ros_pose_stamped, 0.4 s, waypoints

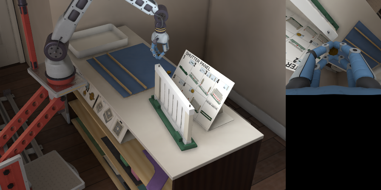R 693 -329 298, 0 1 -100, -49 87 0, 0, tips 19 -5 146, 18 6 147, -18 3 144, -18 -3 145. Base. Camera -585 -1760 1404, 51 63 -58, 78 -63 0
pose: {position: {x: 0.6930, y: -0.3292, z: 0.2981}, orientation: {x: -0.251, y: 0.968, z: 0.003, w: 0.002}}
gripper: {position: 0.0000}
thumb: {thumb_x: 0.0193, thumb_y: -0.0054, thumb_z: 0.1464}
index: {index_x: 0.0184, index_y: 0.0061, index_z: 0.1467}
middle: {middle_x: -0.0184, middle_y: 0.0029, middle_z: 0.1445}
ring: {ring_x: -0.0184, ring_y: -0.0032, ring_z: 0.1447}
base: {forward: 0.0000, left: 0.0000, turn_left: 0.000}

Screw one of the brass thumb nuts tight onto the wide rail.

pose: {position: {x: 0.6862, y: -0.3478, z: 0.2921}, orientation: {x: -0.305, y: 0.952, z: 0.002, w: -0.001}}
thumb: {thumb_x: 0.0187, thumb_y: 0.0038, thumb_z: 0.1421}
index: {index_x: 0.0184, index_y: -0.0071, index_z: 0.1404}
middle: {middle_x: -0.0184, middle_y: -0.0056, middle_z: 0.1400}
ring: {ring_x: -0.0184, ring_y: 0.0056, ring_z: 0.1404}
base: {forward: 0.0000, left: 0.0002, turn_left: 0.001}
